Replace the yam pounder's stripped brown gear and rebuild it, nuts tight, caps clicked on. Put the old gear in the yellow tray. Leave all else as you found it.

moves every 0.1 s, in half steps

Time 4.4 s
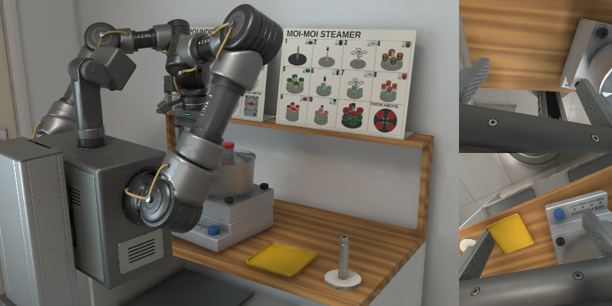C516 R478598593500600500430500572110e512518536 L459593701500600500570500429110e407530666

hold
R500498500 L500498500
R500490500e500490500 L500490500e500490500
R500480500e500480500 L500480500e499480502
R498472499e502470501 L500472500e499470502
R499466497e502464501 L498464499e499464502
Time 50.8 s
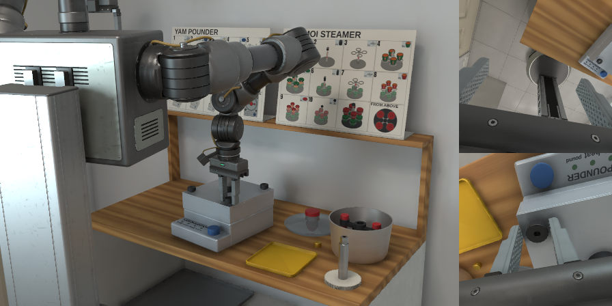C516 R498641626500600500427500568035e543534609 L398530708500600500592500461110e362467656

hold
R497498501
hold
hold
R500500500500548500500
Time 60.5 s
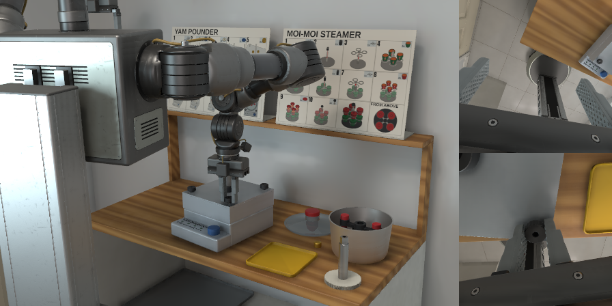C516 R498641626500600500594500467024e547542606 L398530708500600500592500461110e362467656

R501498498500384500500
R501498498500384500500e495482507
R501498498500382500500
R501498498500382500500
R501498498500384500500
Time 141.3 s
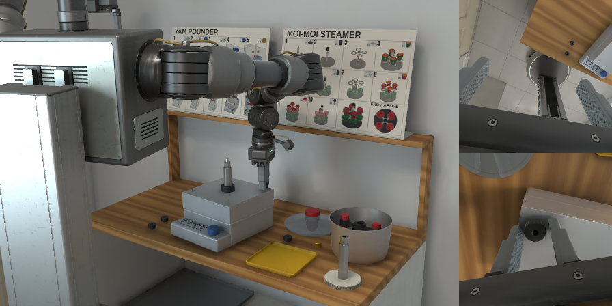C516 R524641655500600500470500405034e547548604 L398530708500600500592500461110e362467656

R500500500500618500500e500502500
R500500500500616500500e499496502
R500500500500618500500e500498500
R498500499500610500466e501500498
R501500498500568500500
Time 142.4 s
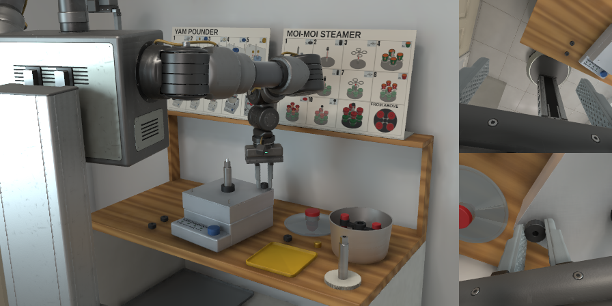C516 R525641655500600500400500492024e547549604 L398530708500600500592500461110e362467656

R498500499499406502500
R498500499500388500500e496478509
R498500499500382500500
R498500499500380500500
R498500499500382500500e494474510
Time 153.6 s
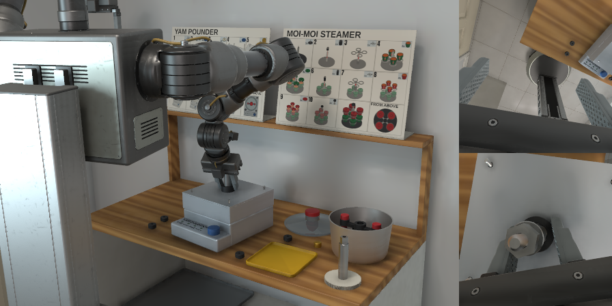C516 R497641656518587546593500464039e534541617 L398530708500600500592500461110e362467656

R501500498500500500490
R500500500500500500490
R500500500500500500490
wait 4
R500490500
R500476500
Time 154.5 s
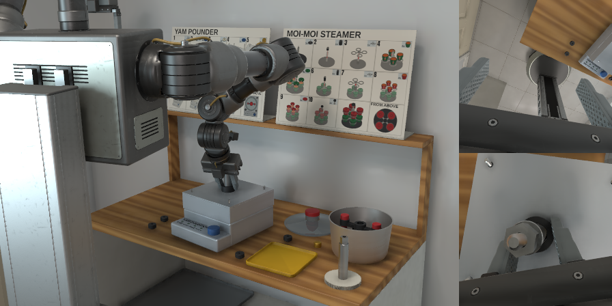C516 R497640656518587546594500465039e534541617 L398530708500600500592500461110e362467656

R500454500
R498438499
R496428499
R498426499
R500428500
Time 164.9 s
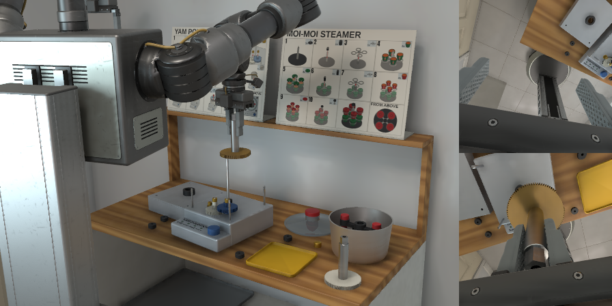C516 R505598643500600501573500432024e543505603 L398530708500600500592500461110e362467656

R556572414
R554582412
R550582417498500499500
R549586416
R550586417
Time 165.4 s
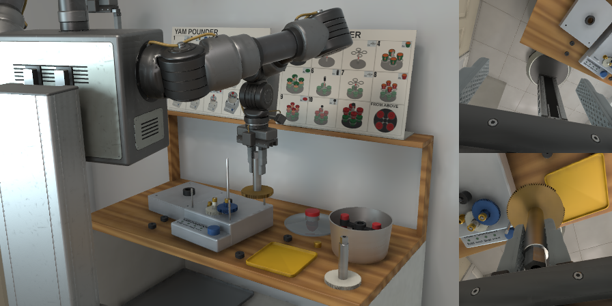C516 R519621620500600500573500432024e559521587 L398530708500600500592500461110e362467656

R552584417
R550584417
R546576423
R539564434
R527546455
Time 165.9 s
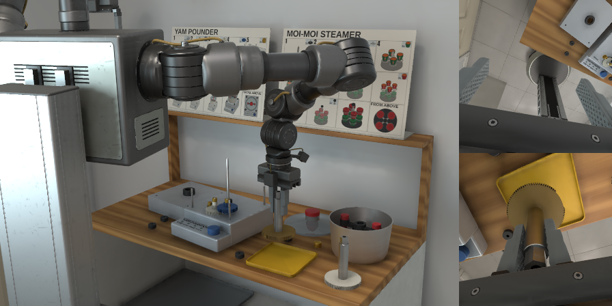C516 R532642600500600500573500432024e569538567 L398530708500600500592500461110e362467656

R515526474
R506510490
hold
R500498500
hold
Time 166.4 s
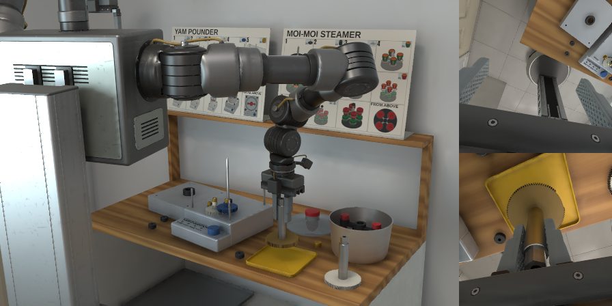C516 R534645598500600500573500432024e570540563 L398530708500600500592500461110e362467656

hold
R500506496
R499518493
R498538495e500534496
R500550500e499548493
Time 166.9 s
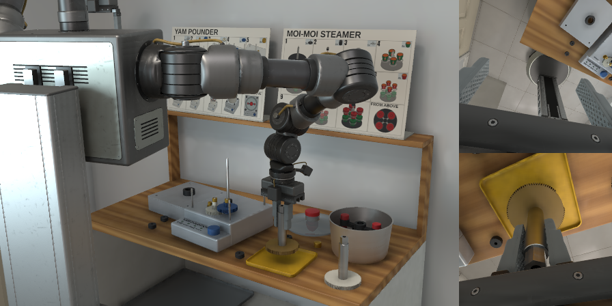C516 R533651597500600500573500432024e570544563 L398530708500600500592500461110e362467656

R500546500
R501532498
R500520500
R498512499
R498506499
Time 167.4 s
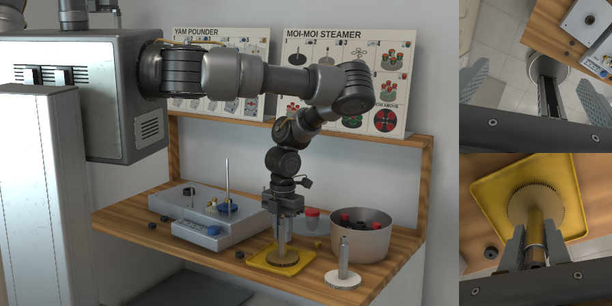C516 R534658597500600500573500432024e569551563 L398530708500600500592500461110e362467656

hold
hold
hold
R500498500
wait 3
R500500500500500500522
hold
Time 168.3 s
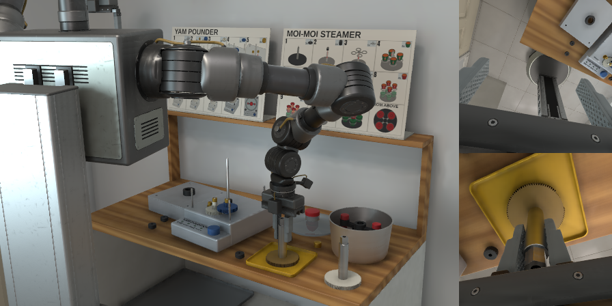C516 R534658597500600500573500432024e569551563 L398530708500600500592500461110e362467656

hold
hold
hold
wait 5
R497500501
hold
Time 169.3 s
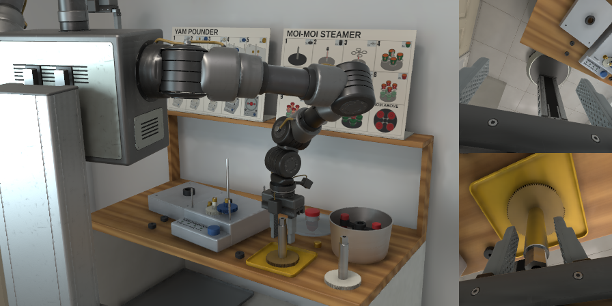C516 R534658597500600500573500432046e569551563 L398530708500600500592500461110e362467656

R498498499
hold
hold
R500486500
R500470500
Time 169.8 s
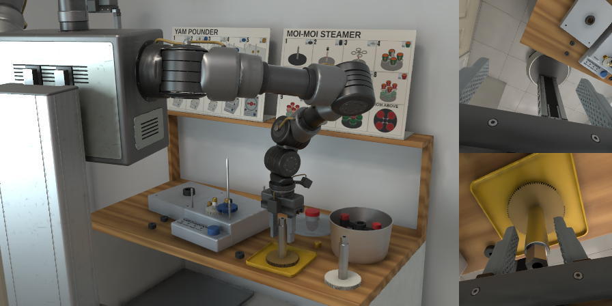C516 R533657597500600500573500432046e569551563 L398530708500600500592500461110e362467656

R498452499
R498438499
R500432500
R501432498500500500509
R510434491
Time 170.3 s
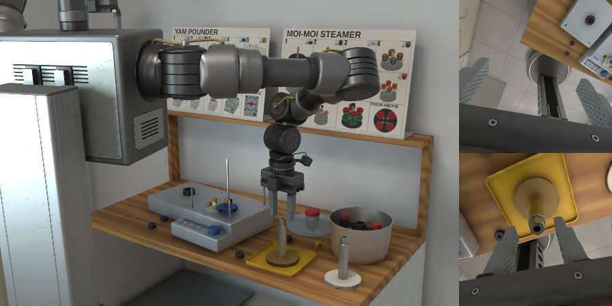C516 R533641597500600500573500432050e571542559 L398530708500600500592500461110e362467656

R525442480
R554468457e510474422
R578498434
R594518421
R601524415
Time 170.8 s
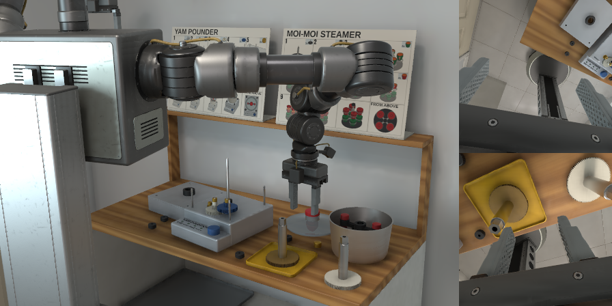C516 R549635584500600500573500432055e573538535 L398530708500600500592500461110e362467656

R596522420
R583518432
R558514452
R532510474
R515506489
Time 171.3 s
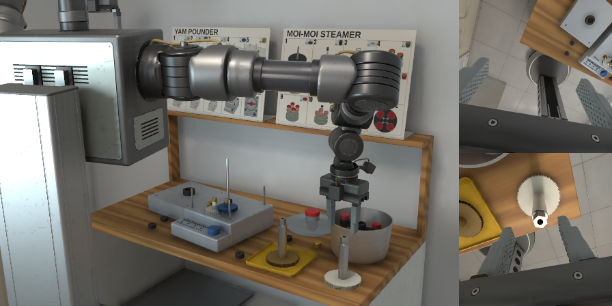C516 R568639568500600500573500432055e569540515 L398530708500600500592500461110e362467656

hold
hold
hold
R498510499500496500500
R499524497500490500500
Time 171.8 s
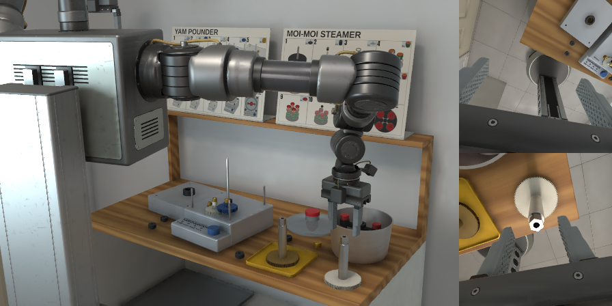C516 R569641567500600500575500433055e569540515 L398530708500600500592500461110e362467656

R501542498
R500558500500496500500
R500562500
R500558500
R498546499
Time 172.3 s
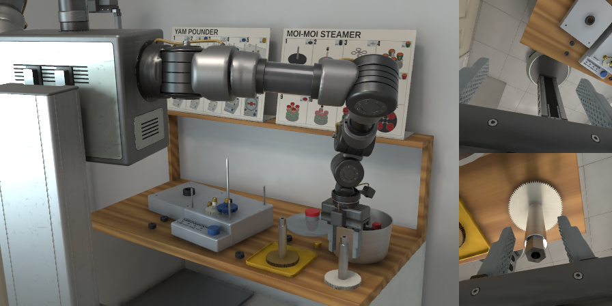C516 R569657567500600500577500436055e571543522 L398530708500600500592500461110e362467656

R498530499501500498460
R500512500501500498460
R500502500500500500460
hold
R500500500500500500460
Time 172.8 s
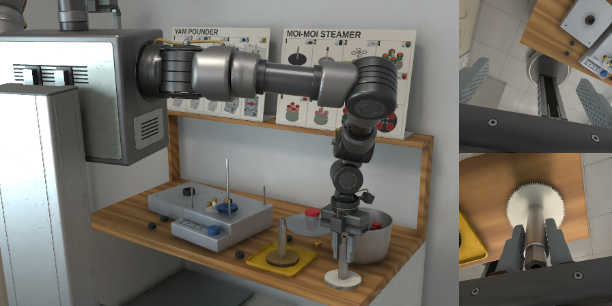C516 R569659567500600500577500436024e571545525 L398530708500600500592500461110e362467656

hold
hold
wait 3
R493488508
R484474517
R473448535
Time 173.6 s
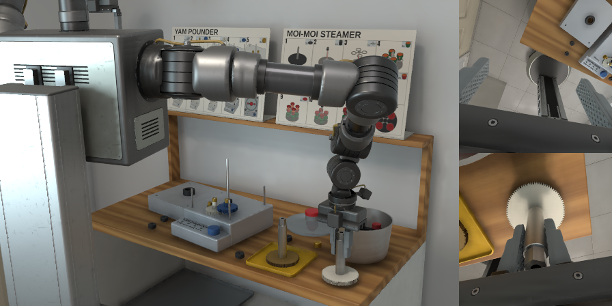C516 R567656570500600500577500436024e571544525 L398530708500600500592500461110e362467656

R461424549
R450408560500502500500
R444402566
R438400574e509468564
R437406578499502502500e505460579
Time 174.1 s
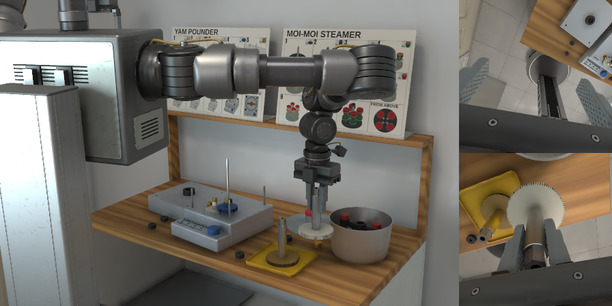C516 R554633585500600500576500435024e573538533 L398530708500600500592500461110e362467656

R433416583e499458599
R426426589e493444614
R422436594500502500500e482436626
R420442597e467432631
R418448597e456444627
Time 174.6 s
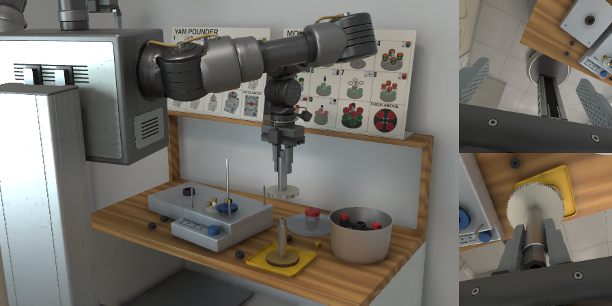C516 R535614609500600500575500434024e569523565 L398530708500600500592500461110e362466656

R418448599500502500500e448450619
R421452596e437442610
R420452597e429440603
R418450597502502501500e424452594
R419456595e423468586
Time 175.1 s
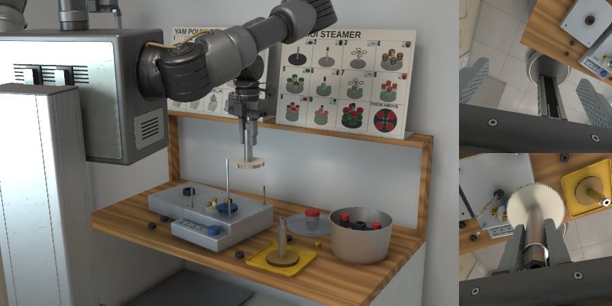C516 R510600638500600500574500432024e551509595 L398530708500600500592500461110e362466656

R425470591e426482578
R433484581500502500500e429494571
R454498557e448502550
R471504534e469504529
R489502513
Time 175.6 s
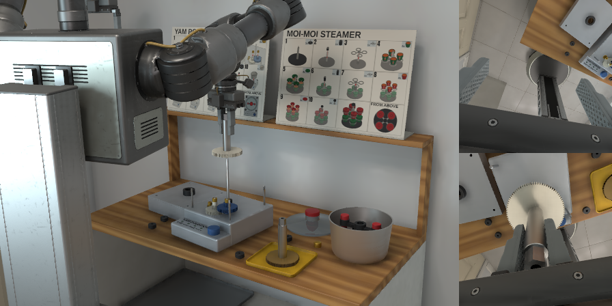C516 R497598655500600499573499432024e535507611 L398530708500600500592500461110e362467656

hold
hold
hold
R499506502
R499514502
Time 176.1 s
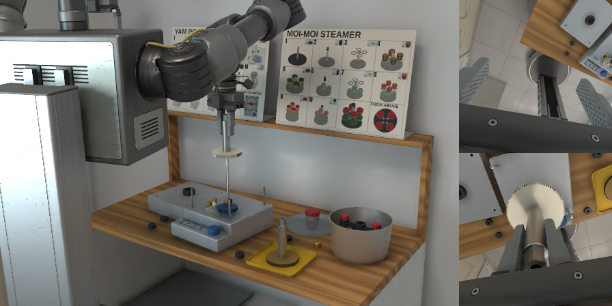C516 R497599654500600500573500432024e534507611 L398530708500600500592500461110e362467656

R500516500
R501514498
R501512498
R501510498
hold
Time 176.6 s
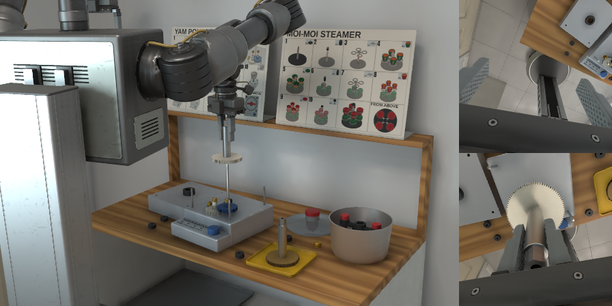C516 R497603654500600500573500432024e534510612 L398530708500600500592500461110e362467656

hold
hold
R498508499
R498518499502500501500
R500534500
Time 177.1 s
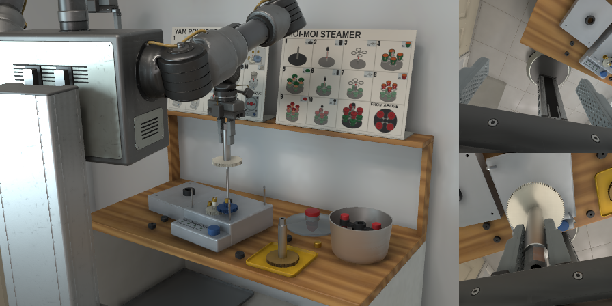C516 R497606654500600500573500432024e535512613 L398530708500600500592500461110e362467656

R500548500
R498560499
R498564499
R498564499
R500562500e490540513
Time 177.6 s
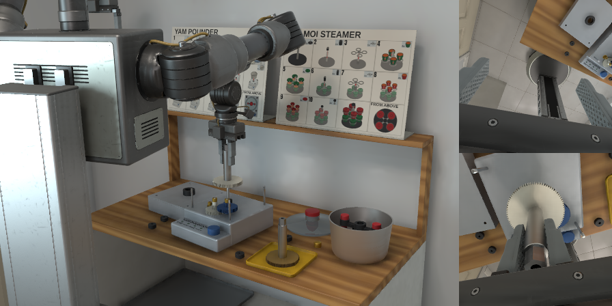C516 R497623654500600500573500432024e535524616 L398530708500600500592500461110e362467656

R498556499
R498546499
R498532499
R500520500
R498514499
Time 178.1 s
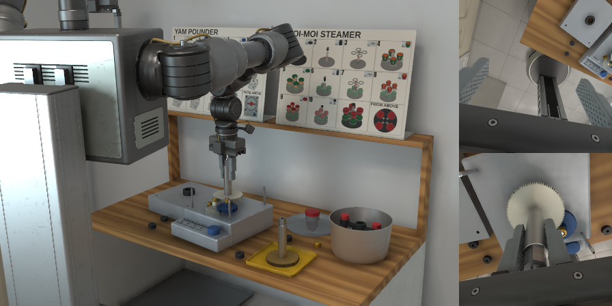C516 R497634654500600500573500432024e534531617 L398530708500600500592500461110e362466656

R498512499
hold
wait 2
R500502500500500500522
hold
hold
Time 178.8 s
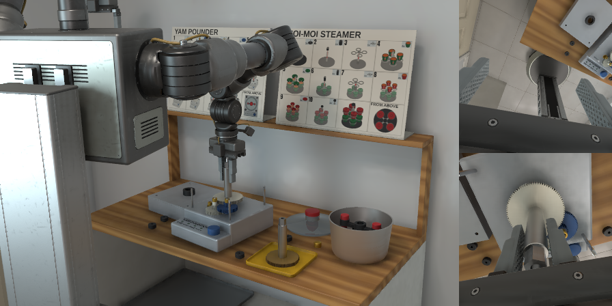C516 R497635654500600500573500432035e533533618 L398530708500600500592500461110e362466656

hold
R500500500
hold
hold
hold
R500486500
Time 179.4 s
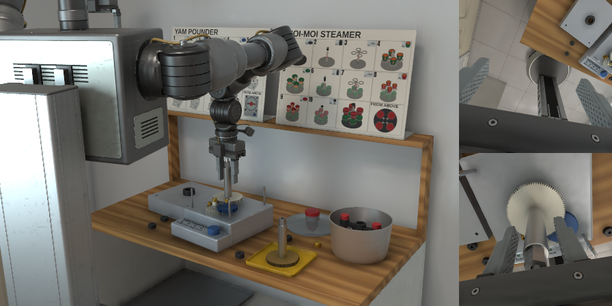C516 R497635654500600500573500432046e533533618 L398530708500600500592500461110e362466656

R500470500
R501454498
R501442498
R500436500
R500436500500500500524
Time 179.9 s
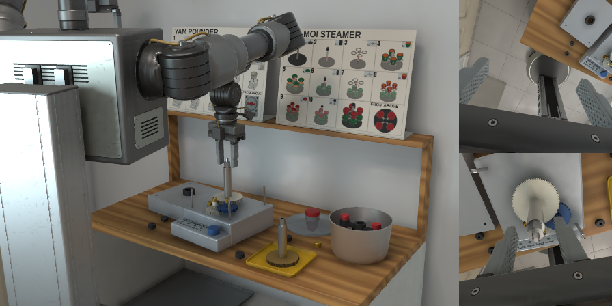C516 R497621654500600501573500432046e535524616 L398530708500600500592500461110e362466656

R500434500e497448490
R497436501
R491448512501496496500
R480468529505494493500
R465504551511488489500
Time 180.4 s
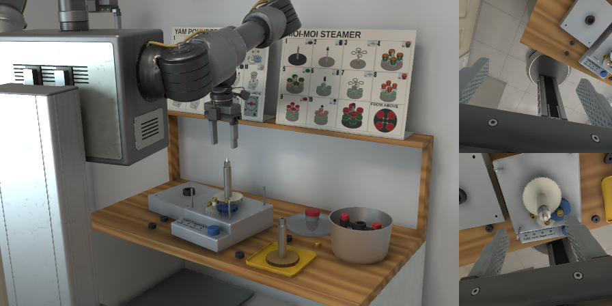C516 R494608659503600504575500434070e532513615 L398530708500600500592500461110e362467656

R451536569517484485500
R442560580521482485500
R440572586523480485500
R441582584523480485500
R442586580523480485500
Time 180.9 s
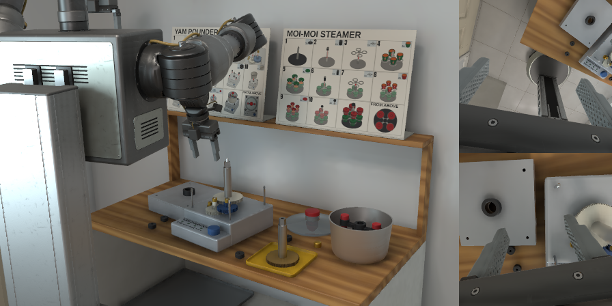C516 R478626681514596523586500448070e511525629 L398530708500600500592500461110e362467656

R442586580525480486500
R443580578526480489500
R446574571523482490500e438592510
R454564561521486491500e455598499
R470548544515490495500e472576495
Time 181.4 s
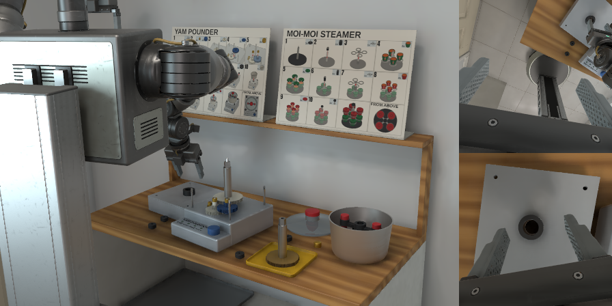C516 R464645699518588543593500462070e491549634 L398530708500600500592500461110e362467656

R483530526510492497500e483542495
R494514510
hold
R498500499
hold
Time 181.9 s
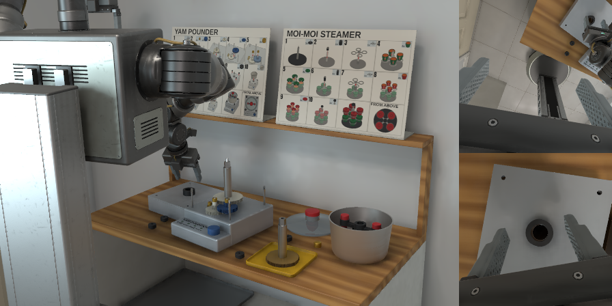C516 R463648701517587546594500465070e489554633 L398530708500600500592500461110e362466656

R500502500
R500512500
R501522498e500526496
R501536498e497542492
R503546499
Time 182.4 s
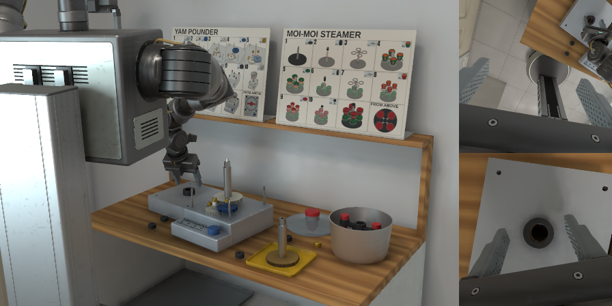C516 R463654701517587546594500465070e488559632 L398530708500600500592500461110e362467656

R500540500
R500528500503500499460
R500514500503500499460
R500502500500500500460
R501498498500500500460
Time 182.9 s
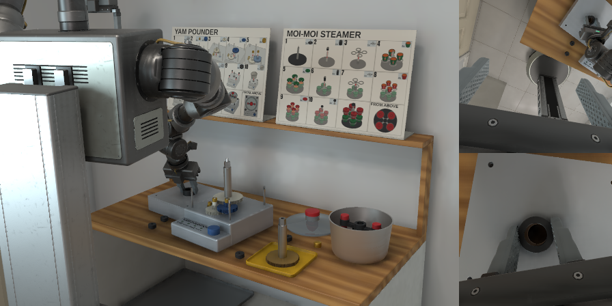C516 R463659702518587547594500465039e486564631 L398530708500600500592500461110e362467656

R501500498500500500461
hold
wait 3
R501490498
R501476498
R500452500
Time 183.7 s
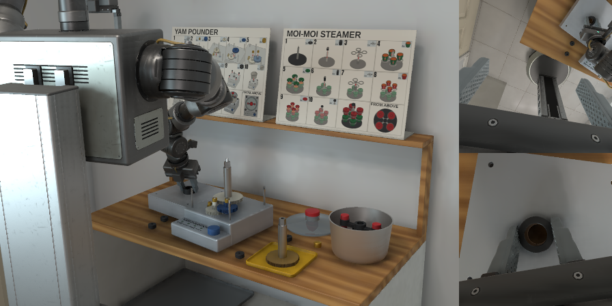C516 R463657701518587547593500465039e487563631 L398530708500600500592500461110e362467656

R500432500
R501410496
R502396494
R506392490
R513392484
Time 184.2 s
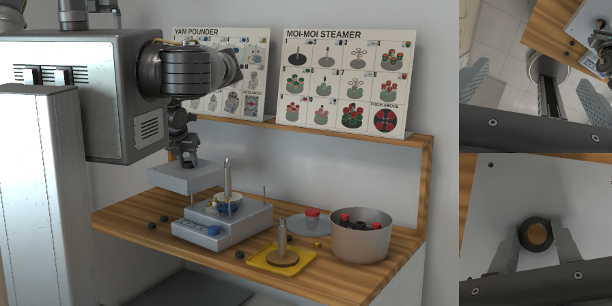C516 R465632699518587547594500465039e495547633 L398530708500600500592500461110e362467656

R519396475
R525402465e546424488
R533408455e551428486
R540414447e552414478
R546424439e550404471
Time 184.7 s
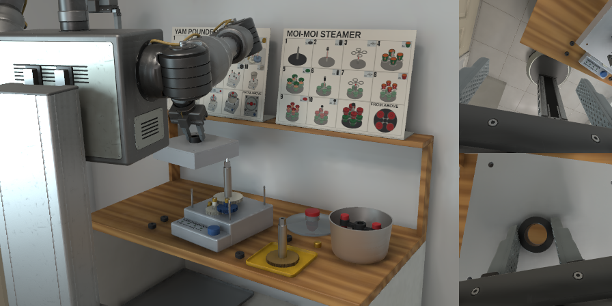C516 R472610690517587547594500465039e508527630 L398530708500600500592500461110e362467656

R552432430e553408463
R556446423e560426457
R560460420e555434455
R561476417e555448453
R560486419e560468453
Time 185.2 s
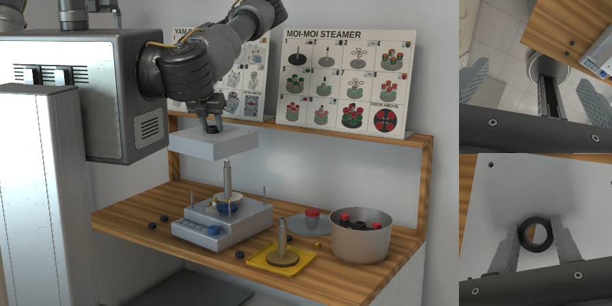C516 R488598668518586547594500465039e524508619 L398530708500600500592500461110e362467656

R553494426e556484458
R543496440e545492464
R530498458e532496474
R517498474e519496484
R507498488e507498492
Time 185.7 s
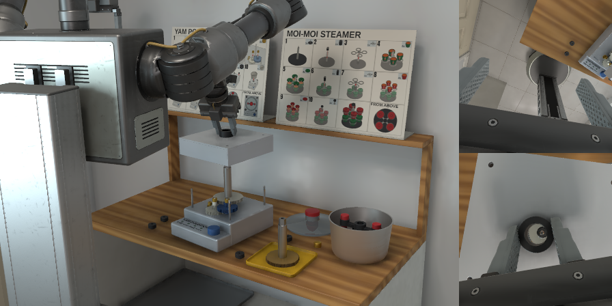C516 R497598656518587547594500465039e535506611 L398530708500600500592500461110e362466656

Re501498496
hold
hold
R499504497
R499516497
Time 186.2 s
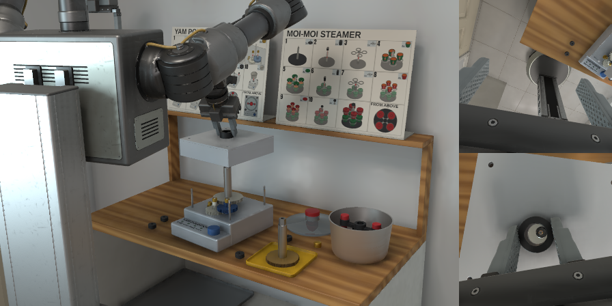C516 R497599656518587547594500465039e535506610 L398530708500600500592500461110e362467656

R498534499
R498546499
R499556497
R499556497e501546513
R499554497e497544514
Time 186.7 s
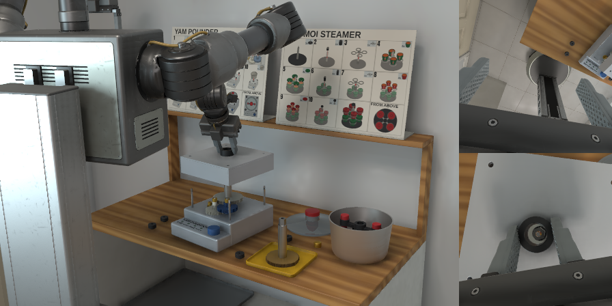C516 R497614656518587547594500465039e535518614 L398530708500600500592500461110e362467656

R497546497e501542509
R497534497e503528503
R499522497e501520503
R501512498e499510502
R499510497e499510502
